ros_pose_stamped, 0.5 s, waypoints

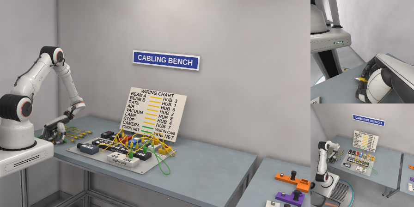R 387 134 -3, -39 -33 -86, -65 76 1, 1, tips 26 49 154, 26 81 156, 9 63 92, -14 58 82, -30 58 75. Base. Camera -794 -1199 671, 85 47 -22, 50 -87 6
pose: {position: {x: 0.3869, y: 0.1344, z: -0.0026}, orientation: {x: 0.336, y: -0.904, z: 0.089, w: 0.250}}
gripper: {position: 0.0013}
thumb: {thumb_x: 0.0260, thumb_y: 0.0492, thumb_z: 0.1537}
index: {index_x: 0.0265, index_y: 0.0809, index_z: 0.1559}
middle: {middle_x: 0.0094, middle_y: 0.0625, middle_z: 0.0921}
ring: {ring_x: -0.0137, ring_y: 0.0583, ring_z: 0.0819}
little: {little_x: -0.0305, little_y: 0.0585, little_z: 0.0746}
base: {forward: 0.0000, left: 0.0000, turn_left: 0.000}

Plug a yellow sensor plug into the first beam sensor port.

pose: {position: {x: 0.3806, y: 0.1654, z: 0.0274}, orientation: {x: 0.277, y: -0.923, z: 0.073, w: 0.256}}
gripper: {position: 0.0000}
thumb: {thumb_x: 0.0251, thumb_y: 0.0516, thumb_z: 0.1535}
index: {index_x: 0.0265, index_y: 0.0778, index_z: 0.1549}
middle: {middle_x: 0.0094, middle_y: 0.0631, middle_z: 0.0919}
ring: {ring_x: -0.0146, ring_y: 0.0600, ring_z: 0.0817}
little: {little_x: -0.0301, little_y: 0.0588, little_z: 0.0736}
base: {forward: -0.0005, left: -0.0005, turn_left: 0.000}
